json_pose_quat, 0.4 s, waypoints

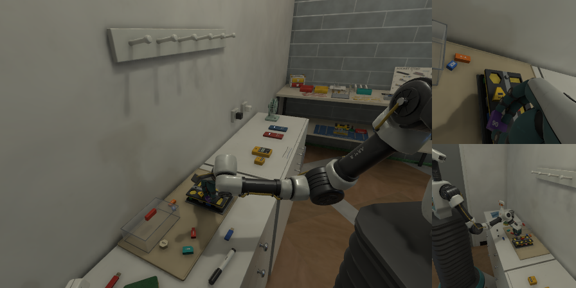R 457 -482 903, 0 0 -100, 43 -90 0, 18, tips 14 26 124, 24 64 125, 6 53 125, -9 41 58, -21 40 52. Base. Camera 443 218 1487, -2 -89 -45, -100 4 -3
{"arm": {"position": [0.457, -0.482, 0.903], "rotation": [0.002, 0.975, 0.223, 0.001], "gripper": 0.018, "thumb": [0.014, 0.026, 0.124], "index": [0.024, 0.064, 0.125], "middle": [0.006, 0.053, 0.125], "ring": [-0.009, 0.041, 0.058], "little": [-0.021, 0.040, 0.052]}, "base": [0.000, 0.000, 0.000]}

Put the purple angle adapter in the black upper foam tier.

{"arm": {"position": [0.430, -0.550, 0.922], "rotation": [0.006, 0.899, 0.438, 0.003], "gripper": 0.003, "thumb": [0.016, 0.041, 0.120], "index": [0.022, 0.056, 0.124], "middle": [0.005, 0.047, 0.122], "ring": [-0.010, 0.041, 0.057], "little": [-0.021, 0.041, 0.051]}}
